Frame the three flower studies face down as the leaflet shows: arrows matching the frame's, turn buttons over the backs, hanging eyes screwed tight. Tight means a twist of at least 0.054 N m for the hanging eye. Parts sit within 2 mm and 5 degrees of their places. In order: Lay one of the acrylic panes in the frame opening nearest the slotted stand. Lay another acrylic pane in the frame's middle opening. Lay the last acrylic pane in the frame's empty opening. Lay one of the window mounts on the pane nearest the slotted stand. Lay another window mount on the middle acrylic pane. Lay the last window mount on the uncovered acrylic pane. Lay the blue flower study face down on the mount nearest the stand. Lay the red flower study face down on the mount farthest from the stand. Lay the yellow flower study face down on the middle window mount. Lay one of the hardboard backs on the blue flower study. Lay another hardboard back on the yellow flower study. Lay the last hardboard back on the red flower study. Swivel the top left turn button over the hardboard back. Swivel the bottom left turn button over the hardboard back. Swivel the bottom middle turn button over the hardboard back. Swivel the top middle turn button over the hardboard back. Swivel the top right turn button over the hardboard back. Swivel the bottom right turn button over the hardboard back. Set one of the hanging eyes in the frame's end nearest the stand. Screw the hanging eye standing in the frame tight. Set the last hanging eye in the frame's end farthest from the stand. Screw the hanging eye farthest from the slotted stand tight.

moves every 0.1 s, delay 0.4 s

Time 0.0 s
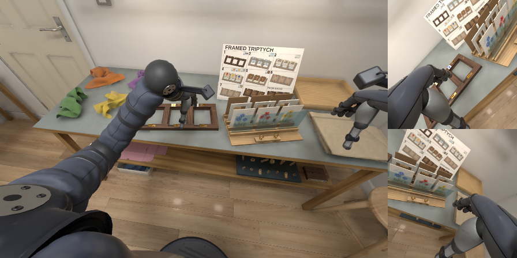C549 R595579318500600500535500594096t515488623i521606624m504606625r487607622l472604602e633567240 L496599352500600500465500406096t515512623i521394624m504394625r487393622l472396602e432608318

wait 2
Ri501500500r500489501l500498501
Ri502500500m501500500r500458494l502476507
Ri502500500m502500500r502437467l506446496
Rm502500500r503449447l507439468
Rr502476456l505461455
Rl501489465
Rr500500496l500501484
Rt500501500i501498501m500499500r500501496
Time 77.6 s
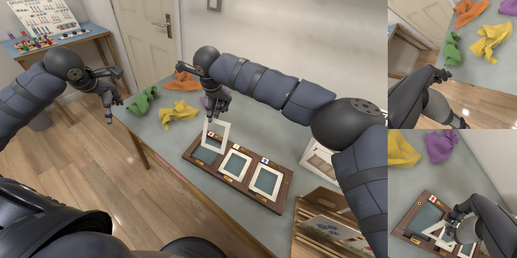C549 R517607354492593463557535575000t515539624i524553625m506553625r490543556l478542550e567555298 L431600357501599484506484401096t515512623i521394624m504394625r487393622l472396602e377577289

hold
L501501501
hold
hold
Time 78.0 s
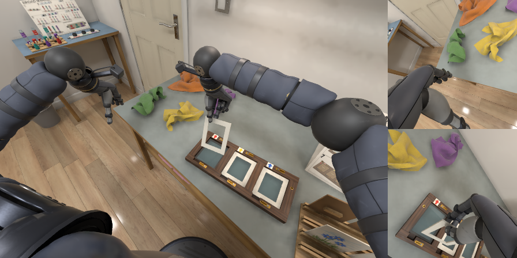C549 R517606355492593464557534575000t515539624i524553625m506553625r490543556l478542550e567555299 L431600358501599485506485401096t515512623i521394624m504394625r487393622l472396602e376577290

R497511497501501501500
R495522495
R495524495501501501500
R495520496501502501500
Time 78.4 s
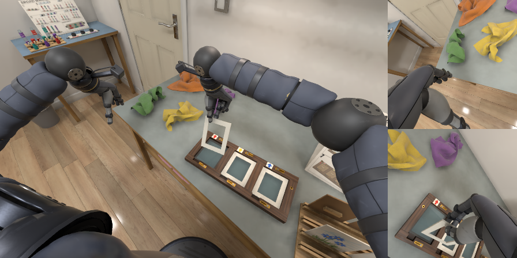C549 R517607355492593464557534575000t515539624i524553625m506553625r490543556l478542550e567555298 L431600358501599484506484401096t515512623i521394624m504394625r487393622l472396602e376577289

R497516498
R499513499500500500500
R498512499499500500500
R496513499499500501500
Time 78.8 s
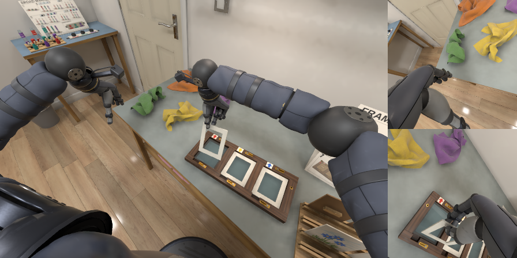C549 R515615353490593465557534574000t515539624i524553625m506553625r490543556l478542550e567559298 L431600358501599484506484401096t515512623i521394624m504394625r487393622l472396602e376577289

R495510499
R495505500
R495502501
R496501502500501501500
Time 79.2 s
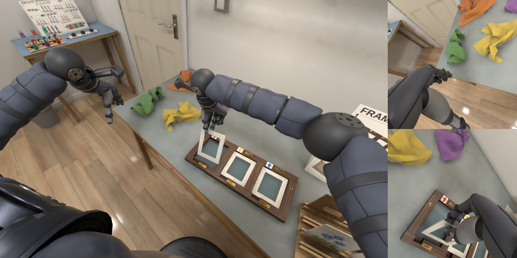C549 R514620353489593465558535574000t515539624i524553625m506553625r490543556l478542550e566563298 L431600358501599485506484401096t515512623i521394624m504394625r487393622l472396602e376577290

R500501499502502503500
R504500495504502505500
R507501492504503506500
R507501490503503506500e522501496
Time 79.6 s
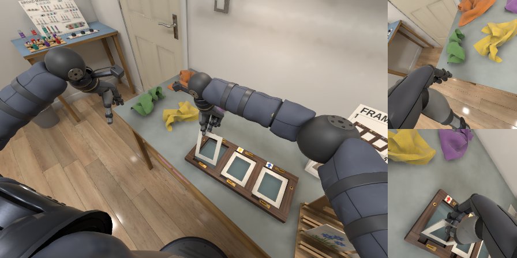C549 R512623353489593465558535574000t515539624i524553625m506553625r490543556l478542550e564565298 L431600358501599484506484401096t515512623i521394624m504394625r487393622l472396602e376577290

R505504493500502504500e515502496
R503506498497500503500t501510497i499495498m500496498
R503507502495500504500t500503499i499498499m500498499
R506506505493500505500t500499500i500501500m500501500
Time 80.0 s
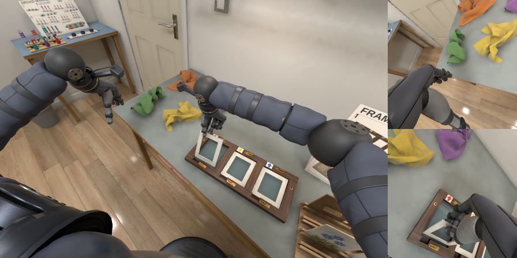C549 R513624351481593470558536573000t515539624i524553625m506553625r490543556l478542550e570567297 L431600358501599484506484401096t515512623i521394624m504394625r487393622l472396602e376577289

R507506506493500505500t500498500i500502500m500502500
R506505505495500505500t500497500i500504500m500504500
R505505505498498503500t500496500i500505500m500504500
R505507506500496502500i500505500m500504500r500499502l500499501
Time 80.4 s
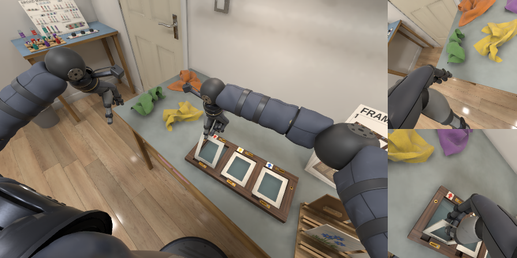C549 R515626350475591466557542571000t515538624i524553625m506554625r490543556l478542550e574568296 L431600358501599484506484401096t515512623i521394624m504394625r487393622l472396602e377577289

R506512509t500492500i500510500m500509500r500498506l501498505
R508518511t500497500i500504500m500504500r500499505l501499504
R509522511t500492500i500508500m500509500r500499503l501499506
R508524511r500498504
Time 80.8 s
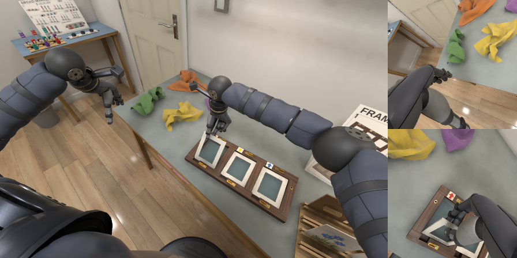C549 R517628352471587460552550569008t515535624i524558625m506558625r490543556l478542550e574570296 L431600358501599484506484401096t515512623i521394624m504394625r487393622l472396602e376577289

R506526509503500498500l501499504
R505525507505500497500l500500502
R505516507505500497500r500500502
R507506509l500500501
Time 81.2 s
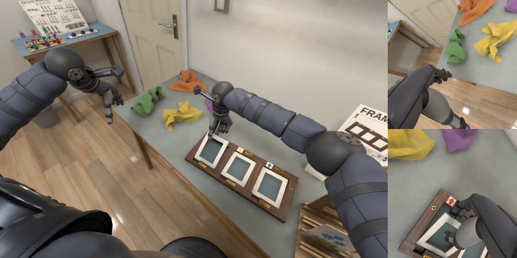C549 R520636357470586459551550570023t515528624i524566625m506566625r490541561l478540556e572574295 L431600358501599484506484401096t515512623i521394624m504394625r487393622l472396602e376577289

R507501509502500498500r500501501
R506500509502500498500t500502500i500498500m500497500r500501501
R504501506502500499500t501504499i500499500m500499500r500501500l501500500
Rt500503500i500499500m500498500r500500501
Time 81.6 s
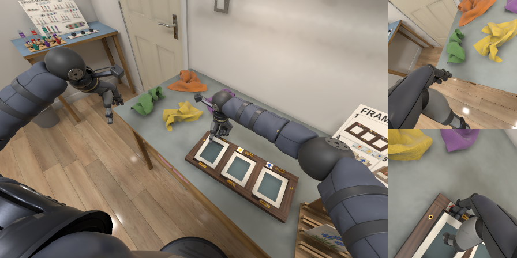C549 R523645361474589464552545572030t515525624i524569625m506570625r490539565l478539559e570578295 L431600358501599484506484401096t515512623i521394624m504394625r487393622l472396602e376577289

R498502496t500501500i500501500e503498500
R495502489t500504499i500498500m500497499r500500499l500500499
R496504477502500498500t500499500i500501500m500501500r500501500l500500499
R498507468504500497500t500504499i500498500m500498500r500500499
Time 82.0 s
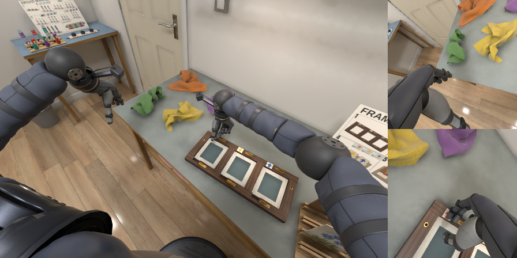C549 R525645364475591466553542573026t515527624i524567625m506568625r490540566l479539560e568578295 L431600358501599484506484401096t515512623i521394624m504394625r487393622l472396602e377577289

R499505476503500498500t500500501m500498501r500500501l500500501
R500502491t500501500i500499500m500499500r500499500l500500501
Rt501507499i499496500m500497499r500501498l500500498
Rt500501500i500501500m500499500r500501500l501500500
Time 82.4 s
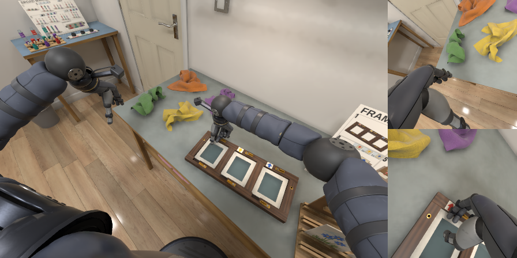C549 R523647357477592468554539574023t515529624i524567625m506567625r490540566l479539559e573578294 L431600358501599484506484401096t515512623i521394624m504394625r487393622l472396602e377577289

R499500500500500500500t500504499i500498499m500497499r500500499l500500499
Rt499496501i501500500m500501501r500500502l500500501
R503494497i500499501r500500501
R507485492r500500501
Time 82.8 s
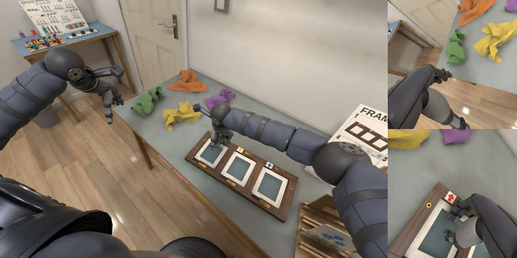C549 R523648353478593470555537575019t515531624i524565625m506565625r490540565l479539559e577579292 L431600358501599484506484401096t515512623i521394624m504394625r487393622l472396602e376577290

R515479483501491501500
R524479473501477502500e546485485
R531480466501466502500
R533482462501459502500
